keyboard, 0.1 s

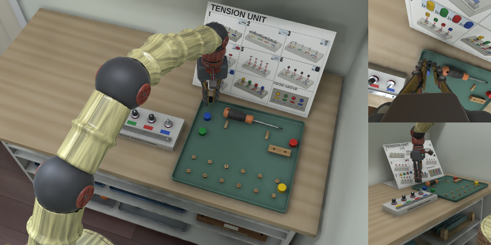R 62 1087 843, 0 100 0, 100 0 4, 16. Camera 1153, -2 83 56, 100 3 0

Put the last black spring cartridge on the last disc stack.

> a19 r6 s12 x6
